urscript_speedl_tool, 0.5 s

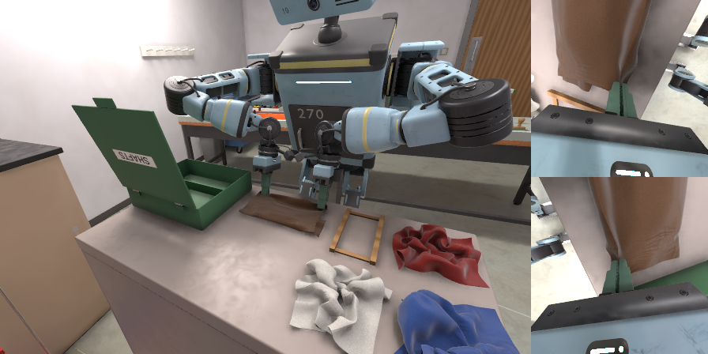R -20 398 709, -12 97 -23, -46 -26 -85, 2. L 150 398 616, -13 97 -23, 46 26 85, 2. Base. Camera 420, -2 44 90, 100 5 0

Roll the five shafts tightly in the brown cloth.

speedl(in_tool([0.000, -0.024, -0.002, 0.00, 0.00, 0.00]), a=5) # right
rq_move(245) # right
speedl(in_tool([-0.001, 0.028, -0.003, -0.01, -0.01, 0.00]), a=5) # left
rq_move(244) # left
set_base([0.000, 0.000, 0.000])
